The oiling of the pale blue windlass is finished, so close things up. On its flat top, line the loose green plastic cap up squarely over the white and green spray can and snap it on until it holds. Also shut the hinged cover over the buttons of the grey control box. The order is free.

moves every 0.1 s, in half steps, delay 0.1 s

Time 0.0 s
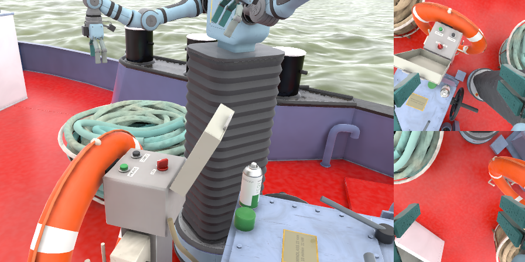C525 R401590604500600500549500413120e451552632 L519538496457590503487490599120e598499519

hold
L500500492
L504504466494498504500
L515514420488492508500
L529532374484486510500
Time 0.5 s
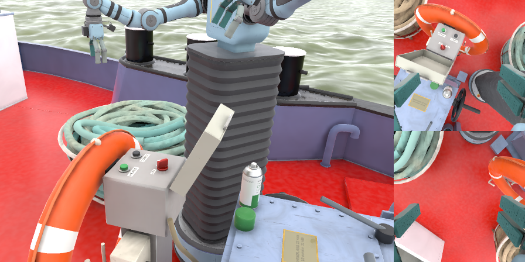C525 R401591605500600500549500413120e451552632 L521540485453588497484494598120e598504516

L545562342482480508500
L559598340486476500500
L567630358492472490500e472616468
L563644398500474482500e468604480
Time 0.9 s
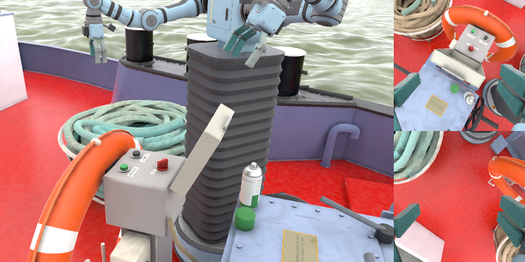C525 R401590604500600500549500413120e451552632 L534562454454587486469499595120e596528508

L552636436504480480500
L534602470504486482500
L518554490500492486500
hold
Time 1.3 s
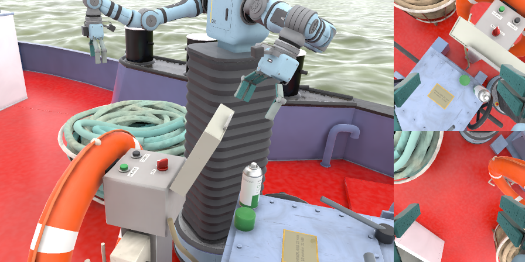C525 R401591604500600500549500413120e451552632 L540580448462592486462499593120e590542507

hold
hold
hold
L496520502500500500460
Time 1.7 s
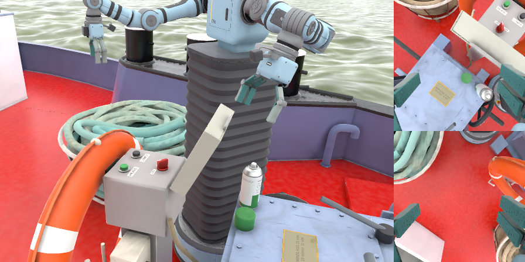C525 R401590604500600500549500413120e451552632 L540581448464592485461500592120e590542507

L490540504500500500460
L488550504500500500460
L488552506
L484554506
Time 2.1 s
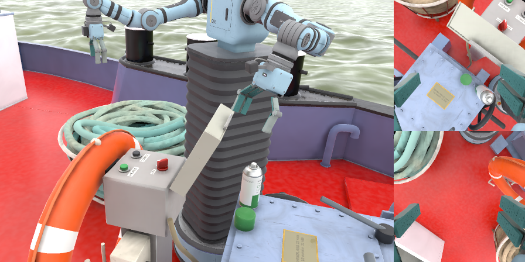C525 R401590604500600500549500413120e451552632 L537591449464592485462500592110e591545507

L480550506500500500460
L470550504498498498460
L456554494496496494460
L442528488498496494460
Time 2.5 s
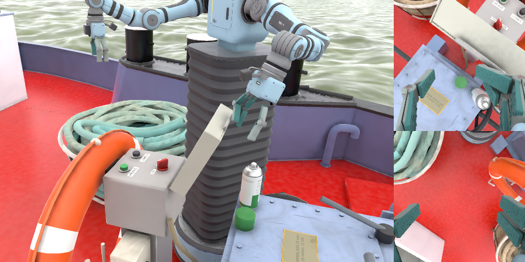C525 R401590605500600500549500413120e451552632 L531597452462592486462499593051e587553508

L438490498498498496460
L430462518496498500460
L420446531496500502461
L412450535
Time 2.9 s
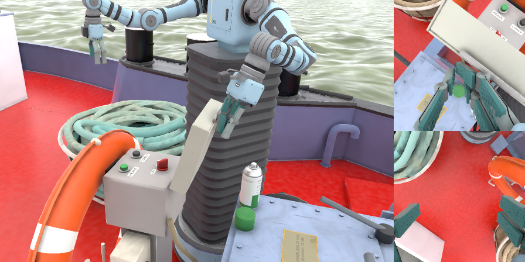C525 R401590604500600500549500413120e451552632 L516591454463591485462500592000e575558507

L404464531498500502500
L400484525
L400496523500502504500
L400508525500502504500
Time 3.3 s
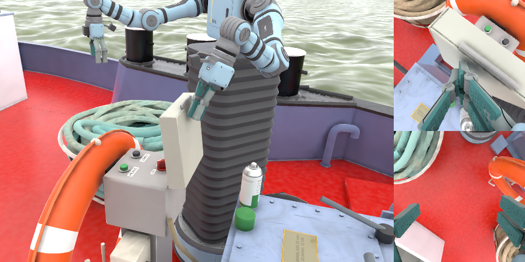C525 R401590604500600500549500413120e451552632 L499587459462591484462500592000e556563508

L402518527498502504500
L406530529498502504500
L410540527
L416550525498500504500
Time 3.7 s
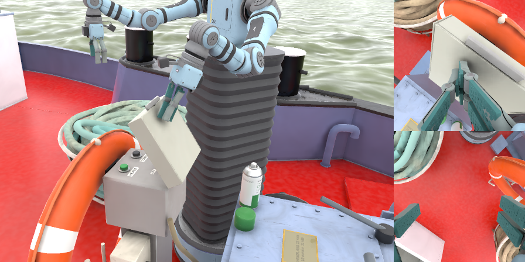C525 R401590604500600500549500413120e451552632 L477594465460590484463500593000e539565514

R500500500 L424560521498500504500
L434570518498502506500
L442574516
L454570514
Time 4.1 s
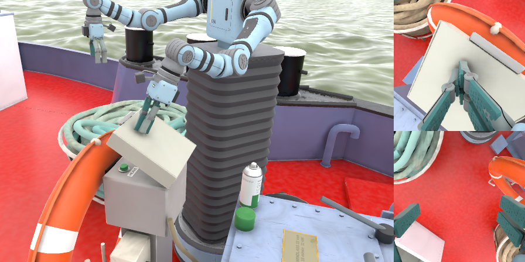C525 R401590604500600500549500413120e451552632 L463609469458589483463500593000e529568521

L466560512498500504500
L474550510
L480540506
L490530502
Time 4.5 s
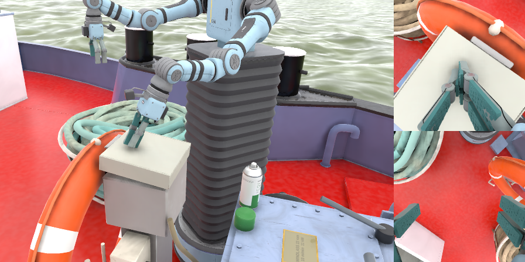C525 R401590604500600500549500413120e451552632 L458619471456588483463500593000e525567524

L496522502
L500512500500500500500
hold
L500510500
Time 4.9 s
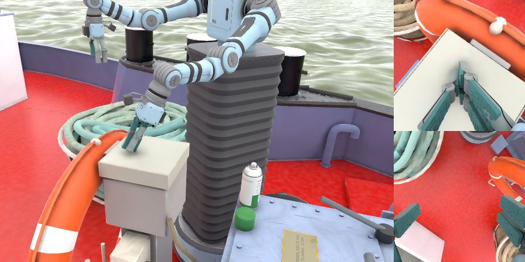C525 R401590605500600500549500413120e451552632 L457620471456588482463500593000e524566524

hold
L502506500
L512492498502496500500
L528476496502488500510
L546462492502478500507
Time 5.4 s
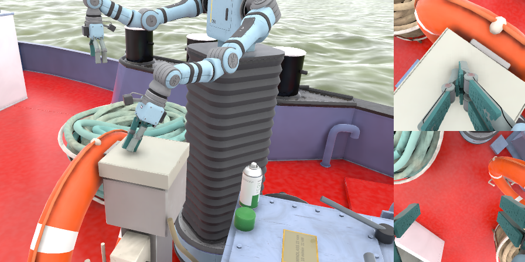C525 R401591604500600500549500413120e451552632 L460617470457588481460500591001e527570524

L560460492502472498512
L564470494504468498500
L564486492504464498518
L560498492504462498500
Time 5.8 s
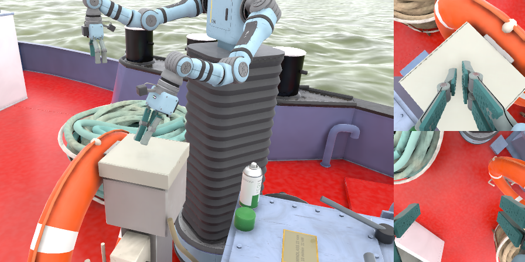C525 R401590604500600500549500413120e451552632 L471611469462589474442499582016e537577523

L558504492504464498510
L560504490504464498500
L562504490504462498511
L562502492504462498500
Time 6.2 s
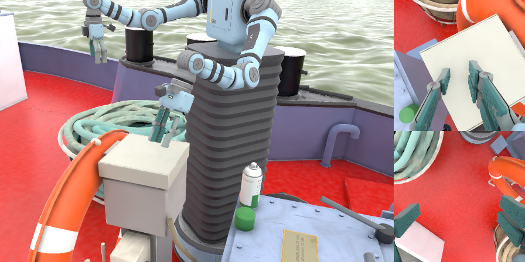C525 R401591604500600500549500413120e451552632 L485612467471590466421497561039e545580522

L562502492504462498511
L560502492504464498500
L562502492504464498511
L560502492504462498500
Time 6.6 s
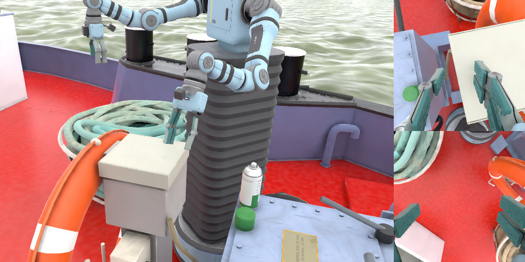C525 R401590604500600500549500413120e451552632 L496612466480590462409497541052e554581521

L560502492504462498511
L562502492504462498500
L560502492502464498510
L562504494504464496500
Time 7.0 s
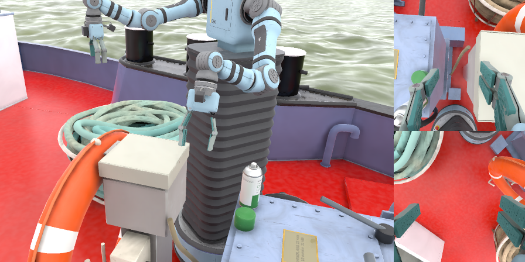C525 R401591604500600500549500413120e451552632 L508612464491591460401496515071e561580519

L560504494504464496509
L560506494504462498500
L560508494502462498506
L560510494502464498500
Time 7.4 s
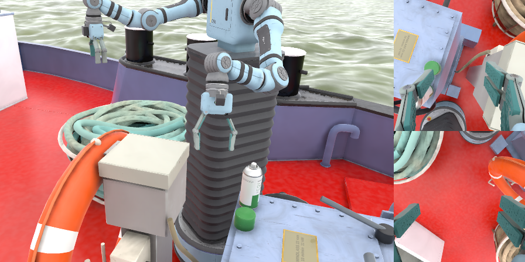C525 R401590604500600500549500413120e451552632 L521614463502592461401497487087e568578517

L562514494504464498503
L562520494504464498500
L560524494502464498500
L558528494502466498500
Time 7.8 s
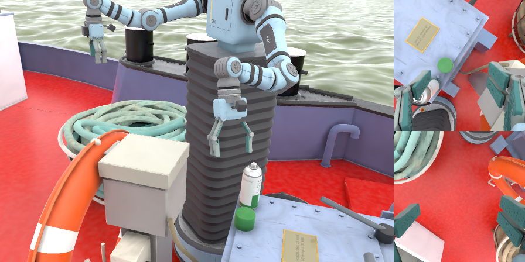C525 R401590604500600500549500413120e451552632 L535618462514593466409498458092e575576516

L554528494502470498500
L540522496502476498500
L526514498502484498500
L512506500
